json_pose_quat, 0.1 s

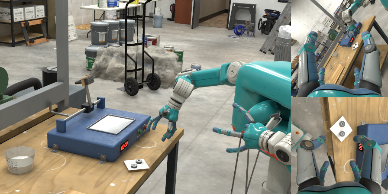R 362 -350 146, 41 -10 -91, -4 -100 9, 90, tips 0 -52 123, 52 0 123, 0 51 123, -52 0 123. L 327 101 337, 21 -97 -7, -97 -20 -11, 126, tips 0 73 123, 73 0 123, 0 -73 123, -73 0 123. Camera 1081 1111 813, -39 -87 -30, -92 39 5
{"right": {"position": [0.362, -0.350, 0.146], "rotation": [0.047, 0.976, -0.010, 0.212], "gripper": 0.090, "thumb": [0.000, -0.052, 0.123], "index": [0.052, 0.000, 0.123], "middle": [0.000, 0.051, 0.123], "ring": [-0.052, 0.000, 0.123]}, "left": {"position": [0.327, 0.101, 0.337], "rotation": [0.398, 0.543, -0.490, 0.554], "gripper": 0.126, "thumb": [0.000, 0.073, 0.123], "index": [0.073, 0.000, 0.123], "middle": [0.000, -0.073, 0.123], "ring": [-0.073, 0.000, 0.123]}}

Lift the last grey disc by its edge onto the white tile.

{"done": true}
